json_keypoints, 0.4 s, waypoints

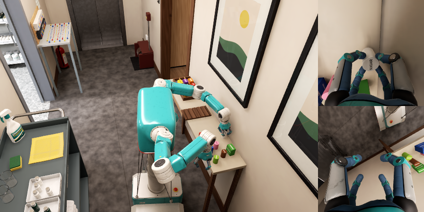R 264 -410 1129, 0 -1 -100, 91 41 0, 59, tips 0 -36 123, 36 0 123, 0 36 123, -36 0 123. L 540 21 915, 20 4 -98, 55 82 15, 33, tips 0 22 123, 24 0 123, 0 -24 123, -23 0 123. Base. Camera -21 -1240 2276, 3 76 -65, 100 -4 -1
{"right": {"points": [263.2, -409.8, 1249.4, 227.4, -426.7, 1129.4, 299.9, -394.2, 1129.4], "thumb": [0.0, -36.4, 122.9], "index": [36.4, 0.0, 123.0], "middle": [0.0, 36.4, 123.0], "ring": [-36.4, 0.0, 123.0]}, "left": {"points": [515.5, 16.9, 1032.7, 554.4, 43.2, 919.1, 524.9, -0.4, 911.4], "thumb": [0.0, 22.5, 123.2], "index": [24.3, 0.0, 123.1], "middle": [0.0, -24.1, 123.3], "ring": [-22.5, 0.0, 123.0]}, "base": [0.0, 0.0, 0.000]}

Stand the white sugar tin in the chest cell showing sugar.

{"right": {"points": [263.1, -409.8, 1249.6, 227.2, -426.6, 1129.5, 300.3, -394.5, 1129.8], "thumb": [0.0, -35.8, 122.4], "index": [36.7, 0.0, 123.0], "middle": [0.0, 36.7, 123.0], "ring": [-36.7, 0.0, 123.0]}, "left": {"points": [515.0, 17.8, 1052.8, 549.9, 38.1, 938.1, 528.4, 6.4, 932.5], "thumb": [0.0, 12.3, 119.5], "index": [9.7, 0.0, 117.4], "middle": [0.0, -9.9, 117.4], "ring": [-9.3, 0.0, 117.5]}, "base": [-0.2, 0.0, -0.001]}
